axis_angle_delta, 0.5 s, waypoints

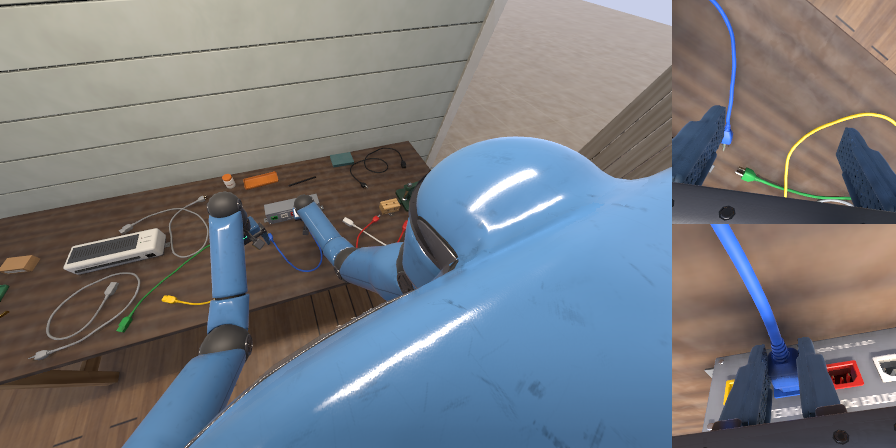R 642 -336 45, 39 -18 -90, 42 91 0, 25. L 527 -64 228, 0 0 -100, 0 100 0, 94. Camera 83 -46 887, 43 -37 -83, -65 -76 0

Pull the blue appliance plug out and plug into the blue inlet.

right position: 2.2 -1.0 0.3; rotation: -0.49 -0.87 -0.12 1.5; gripper: 0.0
left position: 0.0 0.0 -0.1
